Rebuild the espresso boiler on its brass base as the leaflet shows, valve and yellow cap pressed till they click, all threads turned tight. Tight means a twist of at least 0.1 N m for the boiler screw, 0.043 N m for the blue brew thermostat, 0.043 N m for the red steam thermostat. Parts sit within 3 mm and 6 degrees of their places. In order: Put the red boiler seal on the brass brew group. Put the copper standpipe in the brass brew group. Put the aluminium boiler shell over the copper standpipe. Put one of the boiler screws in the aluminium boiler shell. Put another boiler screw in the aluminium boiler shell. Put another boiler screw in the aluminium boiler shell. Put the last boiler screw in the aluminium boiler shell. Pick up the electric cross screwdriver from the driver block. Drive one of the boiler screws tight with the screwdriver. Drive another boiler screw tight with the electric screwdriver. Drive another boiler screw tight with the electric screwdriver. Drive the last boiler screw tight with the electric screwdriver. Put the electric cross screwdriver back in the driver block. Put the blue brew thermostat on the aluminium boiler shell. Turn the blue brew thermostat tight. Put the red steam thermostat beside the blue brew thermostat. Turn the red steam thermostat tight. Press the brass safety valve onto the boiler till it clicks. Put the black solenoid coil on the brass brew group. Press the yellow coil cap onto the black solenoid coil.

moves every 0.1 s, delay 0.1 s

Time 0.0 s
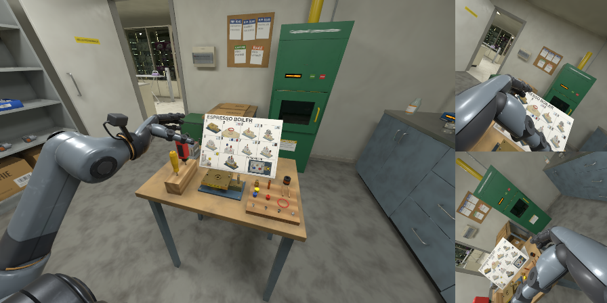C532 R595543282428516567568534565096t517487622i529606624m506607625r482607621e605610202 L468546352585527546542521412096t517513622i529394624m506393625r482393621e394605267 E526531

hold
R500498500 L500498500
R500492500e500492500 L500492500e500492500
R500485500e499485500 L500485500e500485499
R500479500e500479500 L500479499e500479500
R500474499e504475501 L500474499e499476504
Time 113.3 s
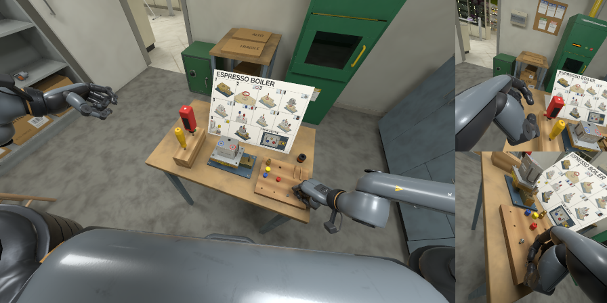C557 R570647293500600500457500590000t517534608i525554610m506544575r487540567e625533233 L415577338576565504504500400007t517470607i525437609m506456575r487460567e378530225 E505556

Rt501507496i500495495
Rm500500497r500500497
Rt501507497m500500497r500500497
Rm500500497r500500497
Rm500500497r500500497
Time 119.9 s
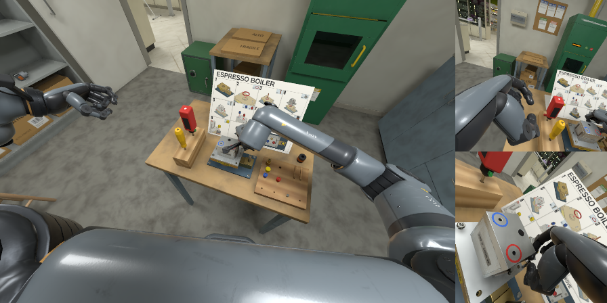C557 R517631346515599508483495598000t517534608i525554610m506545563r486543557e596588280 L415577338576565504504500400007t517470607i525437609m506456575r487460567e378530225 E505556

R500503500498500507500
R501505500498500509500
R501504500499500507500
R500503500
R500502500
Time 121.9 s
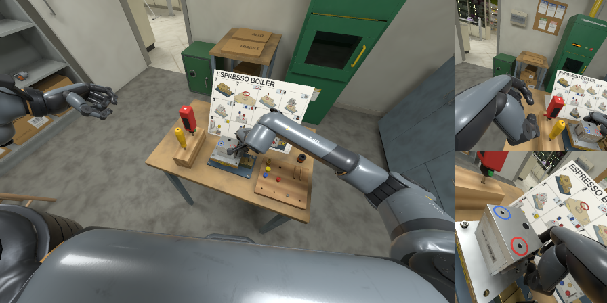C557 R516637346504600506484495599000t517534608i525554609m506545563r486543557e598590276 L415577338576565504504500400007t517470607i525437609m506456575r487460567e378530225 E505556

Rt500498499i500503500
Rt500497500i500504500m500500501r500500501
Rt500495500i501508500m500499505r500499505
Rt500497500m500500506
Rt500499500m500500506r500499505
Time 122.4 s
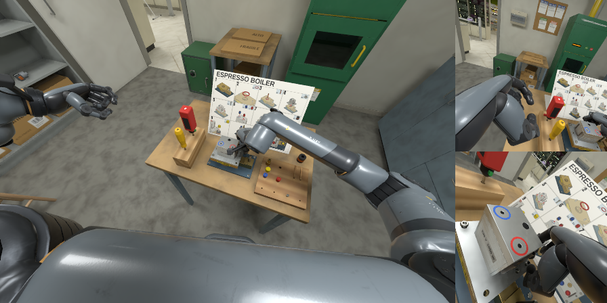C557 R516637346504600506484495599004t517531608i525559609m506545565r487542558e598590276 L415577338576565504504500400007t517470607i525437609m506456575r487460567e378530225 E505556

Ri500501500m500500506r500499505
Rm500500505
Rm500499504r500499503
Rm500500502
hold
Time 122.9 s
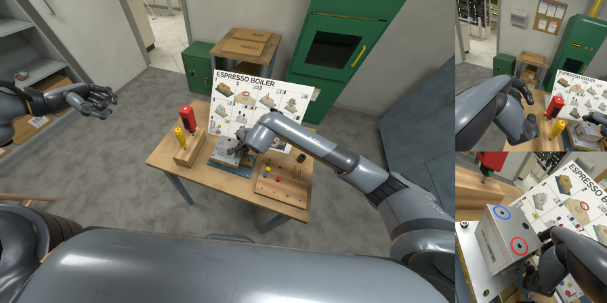C557 R516637346504600506484495599007t517530608i525563609m506544574r487541566e598590276 L415577338576565504504500400007t517470607i525437609m506456575r487460567e378530225 E505556

Rr500500501
Rt500499500i500501500
R503492502t500498500i500502500
R507481504
R512473512500508500500
R516470522499519500500
R517473529499527500500
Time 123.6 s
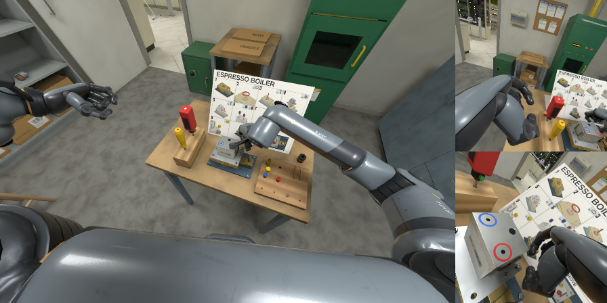C557 R519629348504600506488495599010t517528608i526565609m506544575r487540567e599587278 L415577338576565504504500400007t517470607i525437609m506456575r487460567e378530226 E505556

R516477531499530501500e484481526
R519481527500532501500e488469528
R523483519500532500500e493465524
R524489502500532501500e497469516
R521497483500532501500e501473510
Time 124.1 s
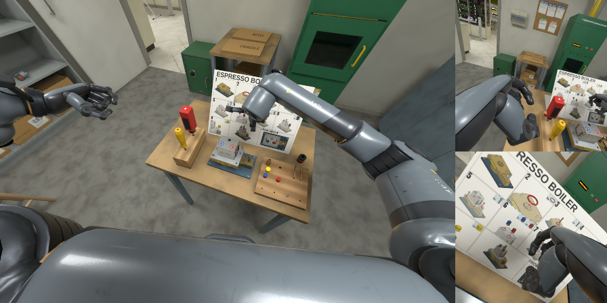C557 R530618362504600501543497590010t517528608i526565609m506544575r487540567e593575290 L416578338576565504505500400007t517470607i525437609m506456575r487460567e378530225 E505556

R517504472500532501500e501479507
R514507468500532501500e499483506
R512507467500532501500e499485505
R512508466499532501500e499487504
R513509463499532501500e502487502
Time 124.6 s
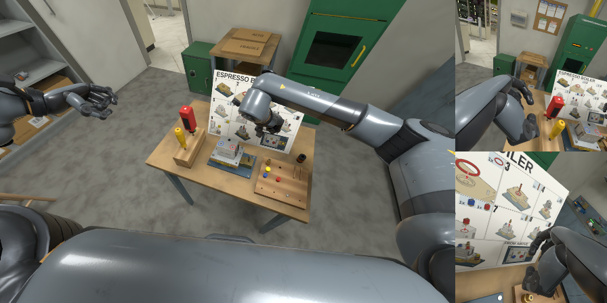C557 R539619348502600501587498549010t517528608i526565609m506544575r487540567e594564294 L415578338576565504504500400007t517470607i525437609m506456575r487460567e378530225 E505556

R514509459500532501500e503484501
R516510455500527501500e508482497
R518511449499521501500e513477493
R519512445498513501500e516473490
R519512445e515471489
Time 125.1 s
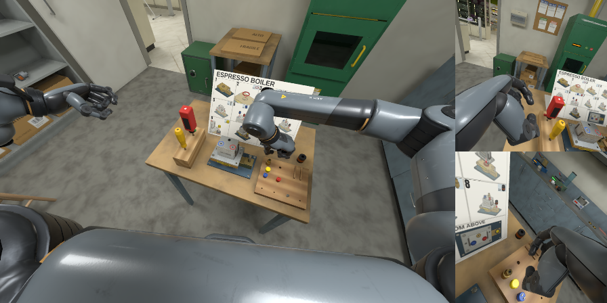C557 R547624325501600501600499498010t517528608i526565609m506544575r487540567e598554292 L415578338576565503504500400007t517470607i525437609m506456575r487460567e378530225 E505556

R518513448e513475488 Le500498501
R517513452e513489487
R514514459e513502487
R510514469e509506491
R506516481
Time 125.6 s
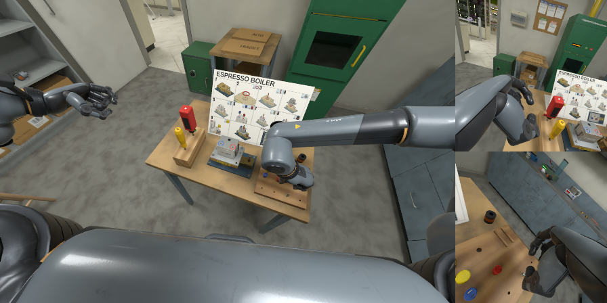C557 R556630300500600501600500494010t517528608i526565609m506544575r487540567e606545286 L416577338576565503504500400007t517470607i525437609m506456575r487460567e378530226 E505556

R503516491
R500511498
hold
hold
hold
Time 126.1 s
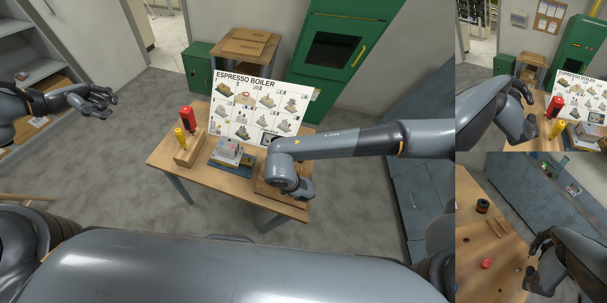C557 R558637294500600500600500494010t517528608i526565609m506544575r487540567e607549285 L416578338576565504504500400007t517470607i525437609m506456575r487460567e378530225 E505556

R501507499
R501515499
R500519499
R500519500
R500516499
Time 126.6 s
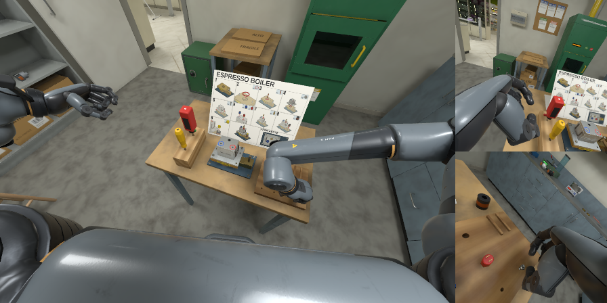C557 R558642294500600500600500494010t517528608i526565609m506544575r487540567e606552286 L415578338576565504504500400007t517470607i525437609m506456575r487460567e378530226 E505556

R500511499
R500506500
hold
hold
hold
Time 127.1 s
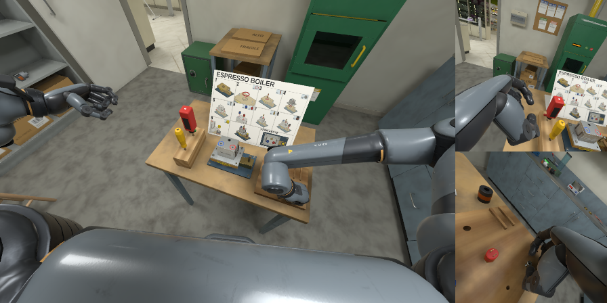C557 R558648294500600500600500494010t517528608i526565609m506544575r487540567e605555287 L415578338576565504504500400007t517470607i525437609m506456575r487460567e378530225 E505556

Rt500505500i500494500
hold
Ri500494500
Ri500494499
Ri500494500
Rt500502500i500495500
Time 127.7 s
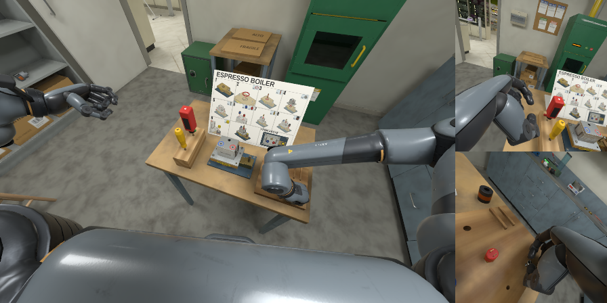C557 R558648294500600500600500494001t517533608i525557609m506544575r487540567e605555287 L415578338576565504504500400007t517470607i525437609m506456575r487460567e378530225 E505556

Rt500503500i500495500
Rt500500499i500499499
Rt501503498i500497497m500500499r500500498
Ri500497497m500500497r500500497
Rt501505498i500495498
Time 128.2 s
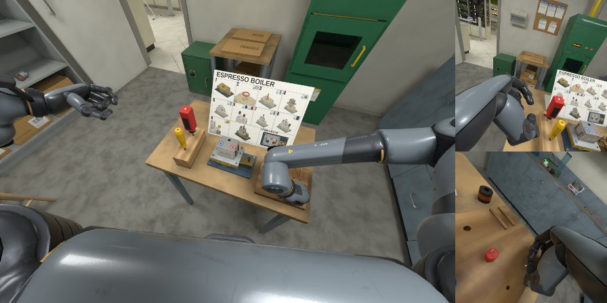C557 R558648294500600500600500494000t517533607i525554609m506544574r487540566e605555287 L415578338576565504504500400007t517470607i525437609m506456575r487460567e378530226 E505556

Rt501506498m500500497r500500497
Ri500494497m500500497r500500497
Rt501507497m500500497
Rm500500497r500500497
R500494500
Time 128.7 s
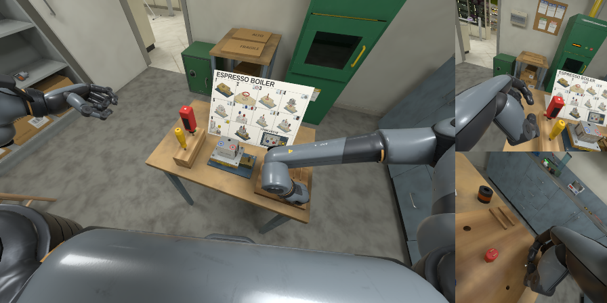C557 R558648294500600500600500494000t517533608i524553609m506544569r487541562e605555287 L415578338576565504504500400007t517470607i525437609m506456575r487460567e378530226 E505556

R499482501m500500497r500500497
R489473507500498500500
R475472517500494500500
R461476525500489500500m500500497r500501498e468486527
R453481530500485500500e457484532
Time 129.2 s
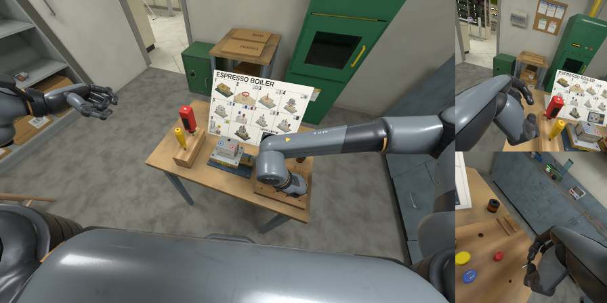C557 R550636299500600500600500501000t517533608i524553609m506544566r487541558e603551289 L415578338576565504504500400007t517470607i525437609m506456575r487460567e378530226 E505556

R450485532500483500500e453480529
R449485533500482500500m500501499r500502499e453480524
R451486531501482500500e459488517
R454488529501484501500e464494512
R460494526500487501500
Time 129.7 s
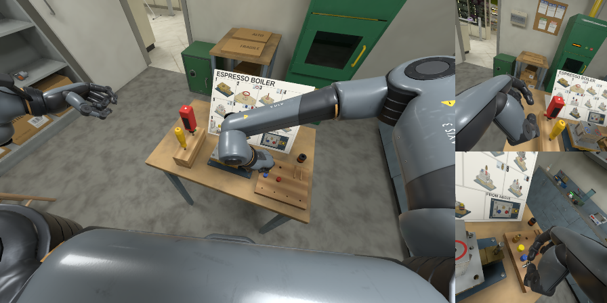C557 R523627316500600500595500533000t517533608i524553609m506545563r486543556e578541303 L416577338576565504504500400007t517470607i525437609m506456575r487460567e378529225 E505556

R468501523500491500500
R476507518501494501500
R486511511
R494511505
hold
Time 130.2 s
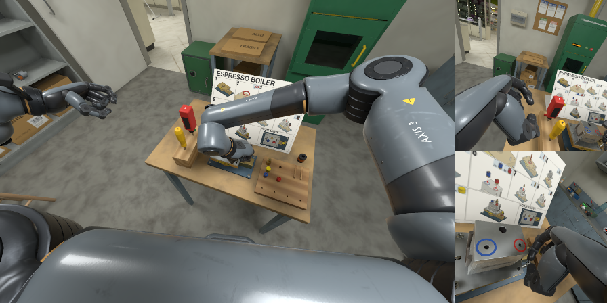C557 R510629326500600500590500544000t517533608i524553609m506545563r486543556e565542307 L416577338576565504504500400007t517470607i525437609m506456575r487460567e378530225 E505556

hold
hold
hold
R500501500
R500504500
R500505500
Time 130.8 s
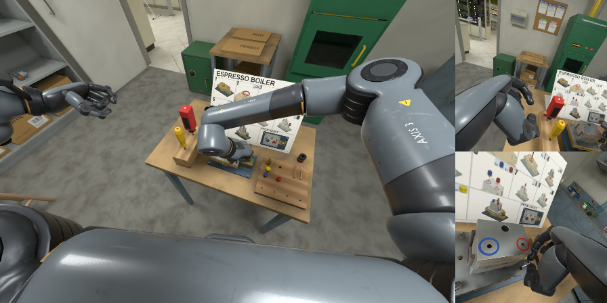C557 R509631326499600500590500544000t517533608i524553609m506545563r486543556e564543307 L415577338576565504504500400007t517470607i525437609m506456575r487460567e378530225 E505556

R500504500
R501503500
R501502499
R500502499
R500502500
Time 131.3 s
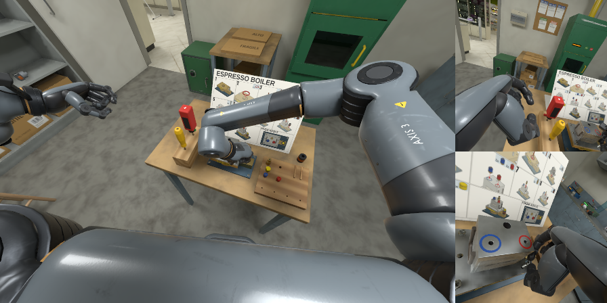C557 R509632326499600500590500544000t517533608i524553609m506545563r486543556e564544307 L415577338576565504504500400007t517470607i525437609m506456575r487460567e378530225 E505556

hold
R500501500
R500502500
R500504500
R500505500
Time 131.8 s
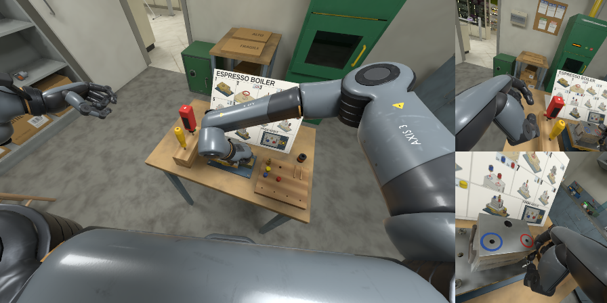C557 R509634326500600500590500544000t517533608i524553609m506545563r486543556e564545307 L415577338576565504504500400007t517470607i525437609m506456575r487460567e378530225 E505556

R500505500
R500500500
hold
hold
hold
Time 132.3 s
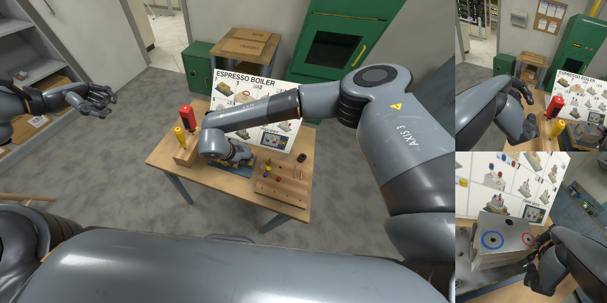C557 R509635326500600500590500544000t517533607i524553609m506545563r486543556e563546307 L415577338576565504504500400007t517470607i525437609m506456575r487460567e378530225 E505556

hold
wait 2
R500499500
R500497500
hold
R500499499500500499500
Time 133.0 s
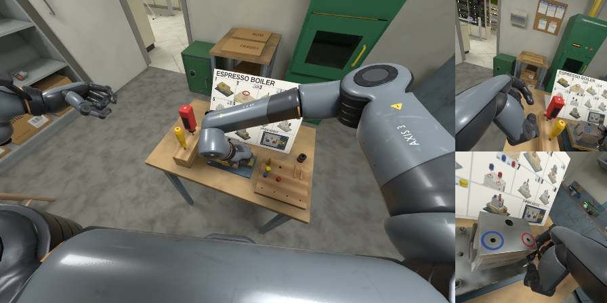C557 R509634326499600500590500544000t517533608i524553609m506545563r486543556e563545307 L415577338576565504504500400007t517470607i525437609m506456575r487460567e378530225 E505556

hold
R501502500
R501503500
hold
R500501500
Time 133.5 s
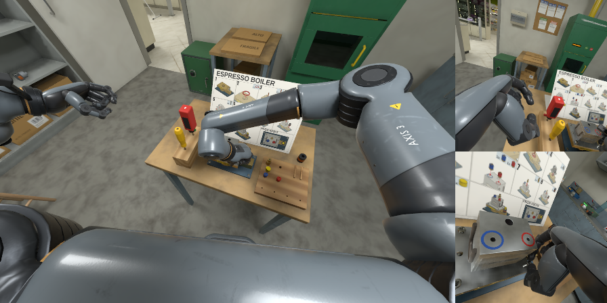C557 R509634326500600500590500544000t517533607i524553609m506545563r486543556e563546307 L415577338576565504504500400007t517470607i525437609m506456575r487460567e378530225 E505556

R500502500
R500503500
R500500500
hold
hold
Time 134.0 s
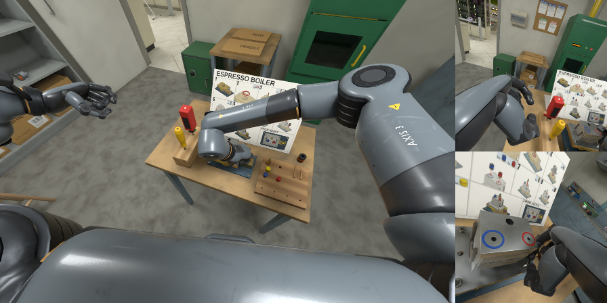C557 R509635326500600500590500544000t517533607i524553609m506545563r486543556e563546307 L415577338576565504504500400007t517470607i525437609m506456575r487460567e378530225 E505556

hold
hold
hold
hold
R501498500
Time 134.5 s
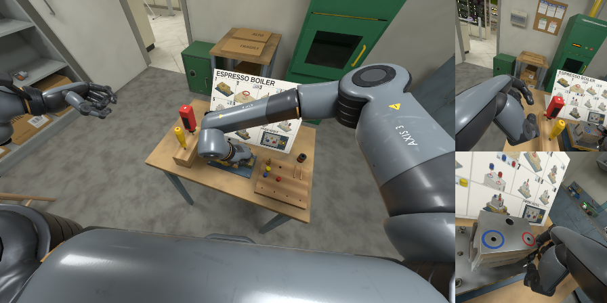C557 R509635326500600500590500544000t517533607i524553609m506545563r486543556e563546307 L415577338576565504504500400007t517470607i525437609m506456575r487460567e378530225 E505556

R500497500
hold
R499500500
R499501500
R500502500
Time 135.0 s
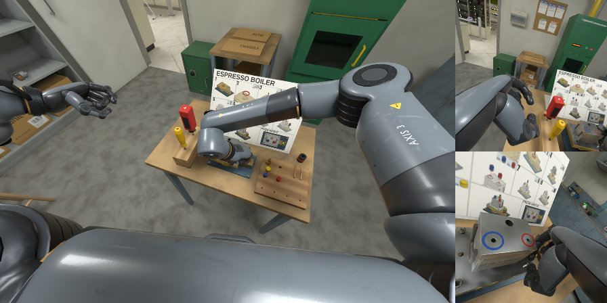C557 R509634326500600500590500544000t517533607i524553609m506545563r486543556e563545307 L415577338576565504504500400007t517470607i525437609m506456575r487460567e378530225 E505556

R500502500t503507497i500493496
R500502500
hold
R501502500
R500502500
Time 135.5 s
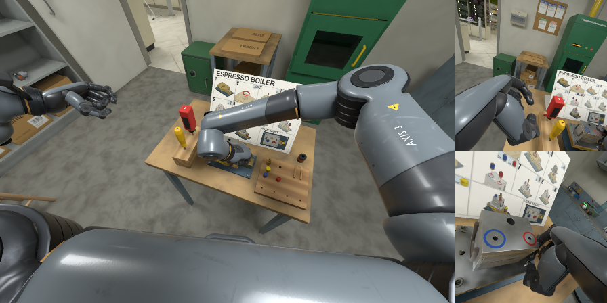C557 R509635326500600500590500544000t518533608i524553609m506545563r486543556e562546307 L415577338576565504504500400007t517470607i525437609m506456575r487460567e378530225 E505556

R500502500
hold
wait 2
Rt501504499i500496498
Rt500501500i500499500
Rt500499500i500501500
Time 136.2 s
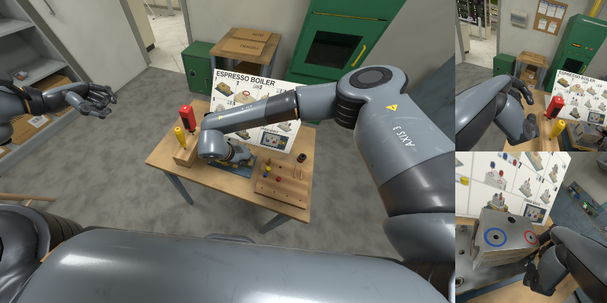C557 R509636326500600500590500544000t518533608i524553609m506545563r486543556e562546307 L415577338576565504504500400007t517470607i525437609m506456575r487460567e378530225 E505556

Rt500498500i500502500
Rt500497500i500503500
Rt500494500i501509500m500499504r500498504
Rt500497500m500498507r500499505
Rt499500500m500499508r500499505
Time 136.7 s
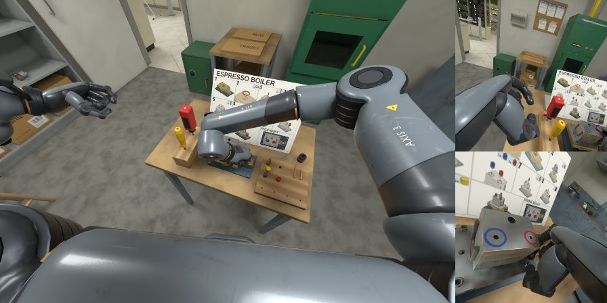C557 R509636326500600500590500544005t518530608i525557609m506545564r486543557e562546307 L415577338576565504504500400007t517470607i525437609m506456575r487460567e378530225 E505556

Rm500500507r500499506
Rt500501500m500500505
Rm500500503r500499504
hold
Rr500500502
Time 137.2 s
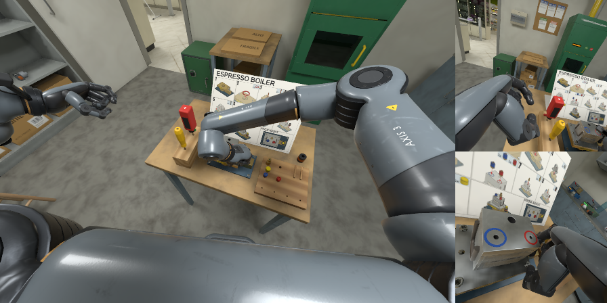C557 R509636326500600500590500544007t517529608i525563609m506543574r487541565e562546307 L415577338576565504504500400007t517470607i525437609m506456575r487460567e378530225 E505556

Rr500500501
hold
Lt500500501i500500501
Lt500504506i500493508m500499508
Lt499519515i502478515m500493527
Lt499534515i503468514m500468545
Lt500534508i503467505m500446539
Lt501525500i502481499m500447522
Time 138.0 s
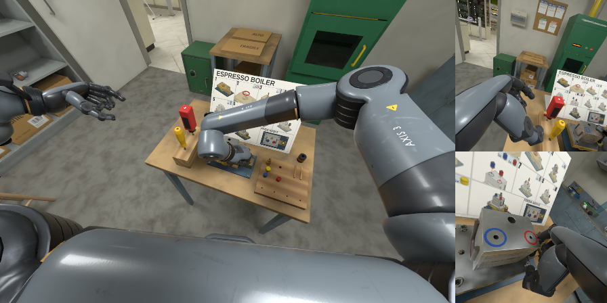C557 R509636326500600500590500544007t517529608i525563609m506544574r487541567e562546307 L415577338576565504504500400054t516495624i528409626m506440613r487460567e378530225 E505556

Li501490498m500465505
Lm500484500
hold
hold
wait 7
Le502491502
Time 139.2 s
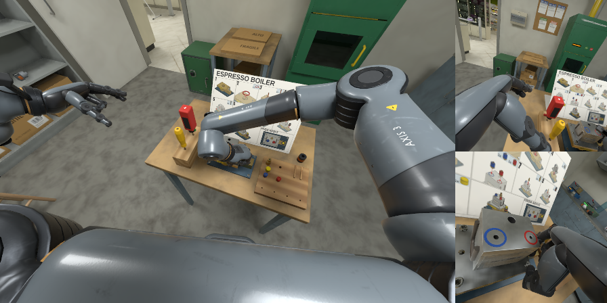C557 R509636326500600500590500544007t517529608i525563609m506544574r487541567e562546307 L415577338576565504504500400096t517512622i529394623m506393625r487460567e378530225 E505556

Le503485503
Le504484504
Le504485504
Le505485504
Le505485504
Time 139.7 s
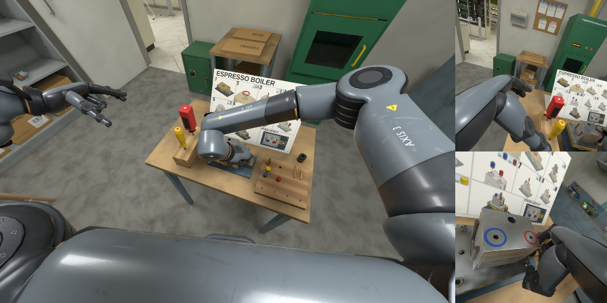C557 R509636326500600500590500544007t517529608i525563609m506544574r487541567e562546307 L415577338576565503504500400096t517512622i529394623m506393625r487460567e380523227 E505556

Le505486505
Le505487505
Le506486505
Le507485506
Le508485507
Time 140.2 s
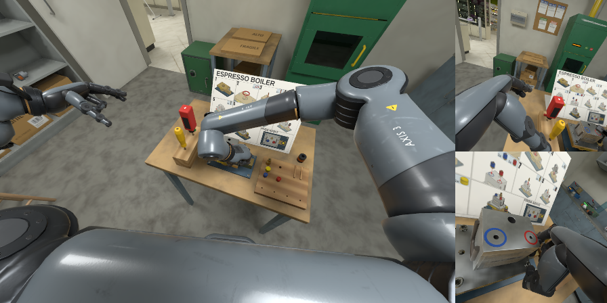C557 R509636326500600500590500544007t517529608i525563609m506544574r487541567e562546307 L415577338576565503504500400096t517512622i529394623m506393625r487460567e383515230 E505556

Le508485507
Le508486507
hold
hold
hold
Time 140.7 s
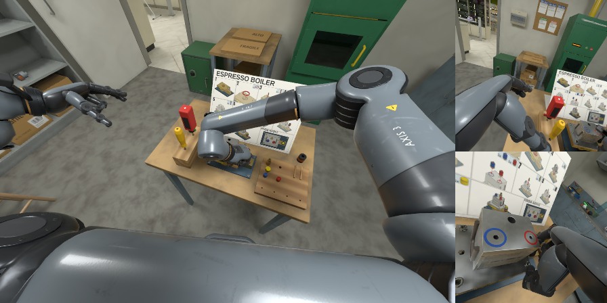C557 R509636326500600500590500544007t517529608i525563609m506544574r487541567e562546307 L415577338576564503504500400096t517512622i529394623m506393625r487460567e386508233 E505556

L500500500
hold
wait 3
Le505493504
Le508489507
Le508489507
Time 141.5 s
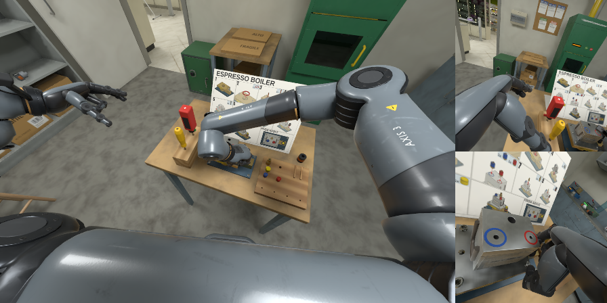C557 R509636326500600500590500544007t517529608i525563609m506544574r487541567e562546307 L416577338576564503504500400096t517512622i529394623m506393625r487460567e387507234 E505556

Lt500497501i500502501e508489507
R503493498 L507501504t500488502i499510502m500506500
R507482495 L517504510t500483501i499511501m500512499
R513475494501509501500 L529506517t500489501i499511500m500511500
R519476494503522501500 L539508523t500497500m500511500
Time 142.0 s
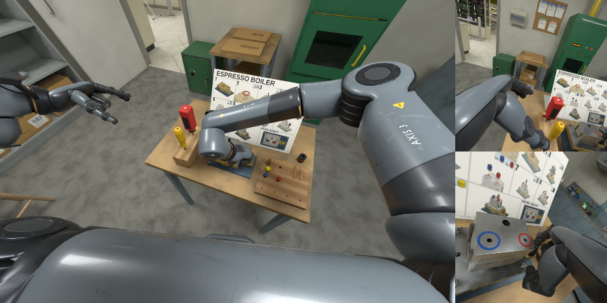C557 R510632325500600500590500544007t517529608i525563609m506544574r487541567e564544307 L419577340576564503504500400085t517502624i528403626m506399625r487460567e389504237 E505556

R522480495504530501500e510487497 L541508524499493505500t499497500i500501499m500505500
R522483496505533501500e507478496 L537506520498482512500i500503500m500505500
R520485497505533500500e507481496 L530503513497476517500t500499500i500501500m500501500
R519487496505532499500e506487496 L525501508495475518500t500496500i500504500m500503500r500500499e499501511
R517489497504527499500e505487497 L520501507495478516500t501500500i500499500m500501500r500501500e494508520
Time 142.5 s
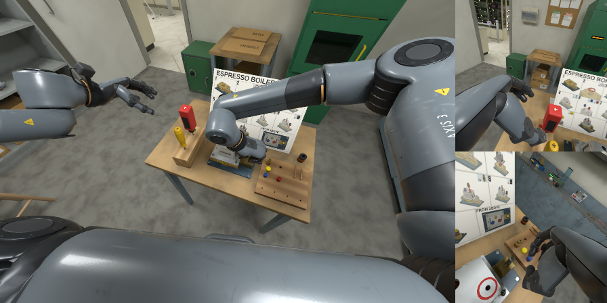C557 R521621322500600509600500493007t517529608i525563609m506544574r487541567e571535305 L438581351564575516525499403069t517495624i528410625m506409625r487460567e385509242 E505556

R511494500502519499500e503493498 L513502505496484512500t500496500i500502500m500502500r500500499
R507497501501513499500 L508502505496488508500t500501500i500501500r500500501
R505497499501511499500 L505501504497490506500t500497500i500503500m500503500r500500499
R506496499502511499500 L505500503497491505500t500502500i500501500m500501500r500500501e478571526
R506496499502511499500 L506500502496491506500e487574533
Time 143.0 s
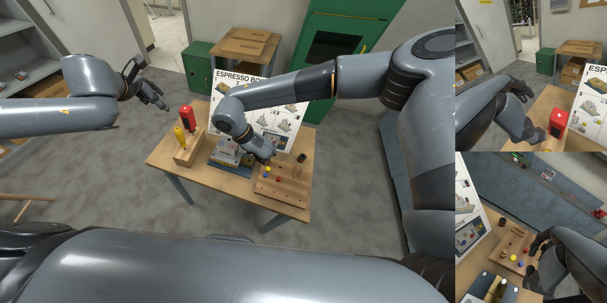C557 R527618322506599513591500458007t517529608i525563609m506544574r487541567e574532303 L444582355541587526553500415065t517494624i527412625m506412625r487460566e378524253 E505556

R508495499502515499500 L510502504494488507500i500499500m500499500e501566545
R512494499502521498500 L515503508492483510500e518556561
R514493500502525498500 L519503510489480512500e533539571
R514493500503526497500 L521503511488479511500e542517568
R514493499503526497500 L521504511487478510500e544494559
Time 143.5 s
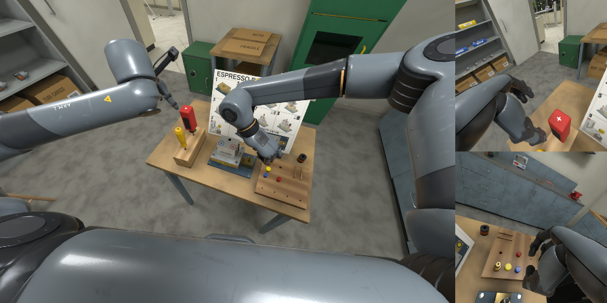C557 R533614321513598514571500430007t517529608i525563609m506544574r487541567e578533302 L449584358522595522574499433067t517495624i527412625m506412625r487460567e383556281 E505556

R513492498502526496500 L520505510487479510500e541467549
R512493498501525496500e506503498 L518507510487480508500e540452538
R512493499501525496500 L515508511488481506500e540455529
R513492500502528496500 L510510508492488503500e529468517
R515493500501531495500 L504513503497495501500e513484506
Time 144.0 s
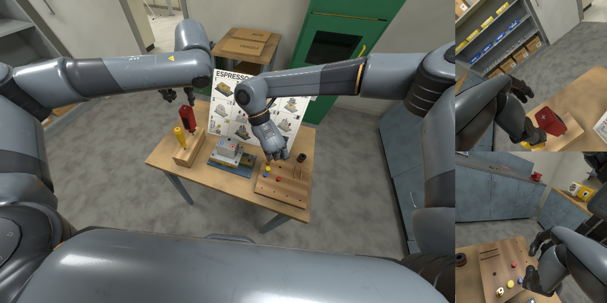C557 R540610321526596507530499405007t517529608i525563609m506544574r487541567e584533300 L459588363501600502594500467067t517495624i527412625m506412625r487460567e405541305 E505556

R515491499500533495500 L501509500
R514491499500533495500
R515491500499533495500 L499500500
R516492500498532495500
R517492501498532495500
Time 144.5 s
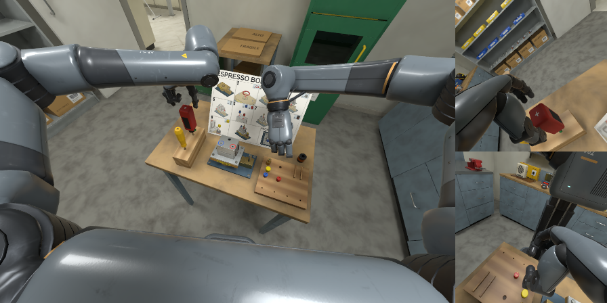C557 R549605320534593488469500405007t517529608i525563609m506544574r487541567e594534294 L460591364500600500596500471067t517495624i527412625m506412625r487460567e409536307 E505556

R517492501497533496500
R517492500496533496500
R517492500496532496500
R518491500496533497500
R518492500495533498500
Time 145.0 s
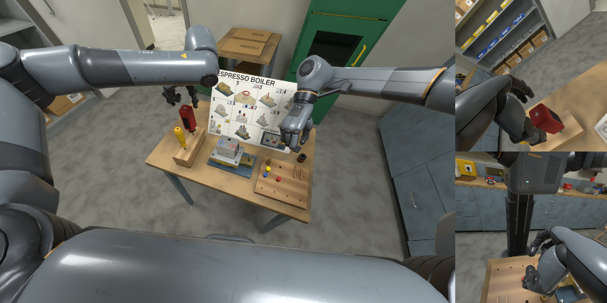C557 R558600320527589463419500441007t517529608i525563609m506544574r487541567e605534285 L460591364500600500596500471067t517495624i527412625m506412625r487460567e408537307 E505556

R518492500495532498500
R518492499495532499500
R519491498495533500500
R519491499495533500500
R519491498495532501500
